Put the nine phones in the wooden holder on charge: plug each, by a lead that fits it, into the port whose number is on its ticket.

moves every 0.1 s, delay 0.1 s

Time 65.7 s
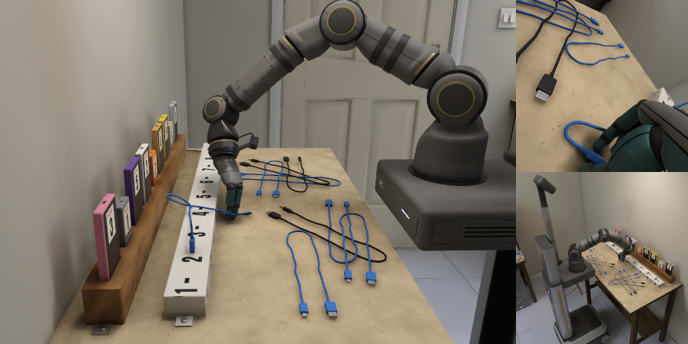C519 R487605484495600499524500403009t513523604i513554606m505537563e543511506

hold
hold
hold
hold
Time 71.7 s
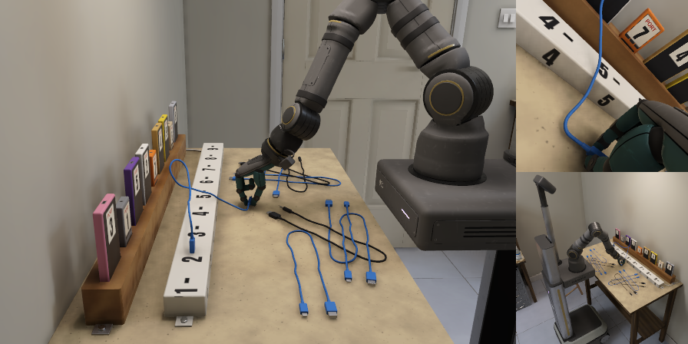C519 R497605499501600505404500527000t513533603i515547605m506538553e562492509

hold
hold
Rt501508498i499490496
Rt500502499i499498499
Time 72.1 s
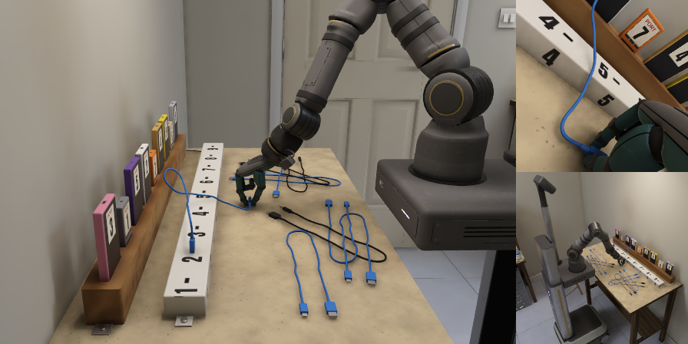C519 R497605499501600505404500527000t513532604i516547605m506538553e562492509

Rt500499500i500501500
Rt500499500i501502500
Rt501499500i501502500
Rt501498499i501503500
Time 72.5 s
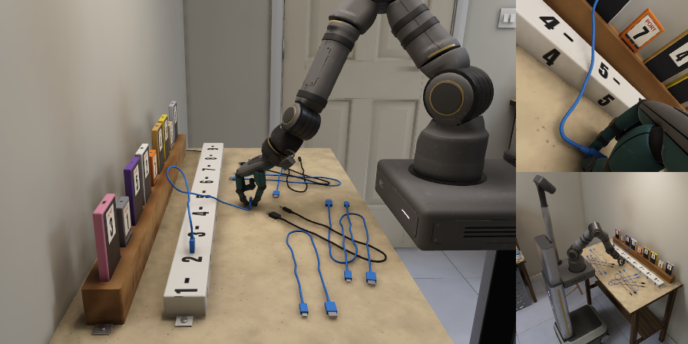C519 R497605499501600505404500527000t513530604i516548605m506538553e562492509

Rt501493500i500508501m500499502
Rt500490500i499512500m500500505
Ri497513501m500500505
Rt499496501i496511500m500500505
